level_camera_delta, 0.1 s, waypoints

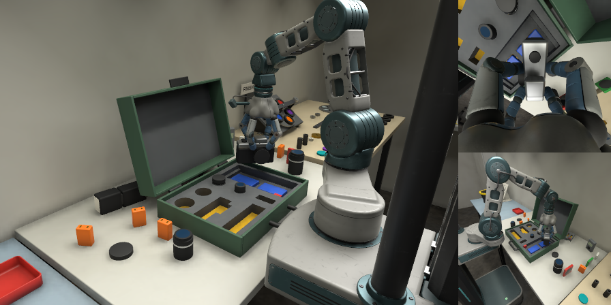R 116 404 1085, 0 100 1, 57 0 82, 56, tips 0 -37 156, 38 0 157, 0 38 157, -36 0 157. Base. Camera 563, 1 38 93, 100 -4 0

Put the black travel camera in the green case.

R470501452499481500486t500516494i473500489m500472489r527500488 B500500500
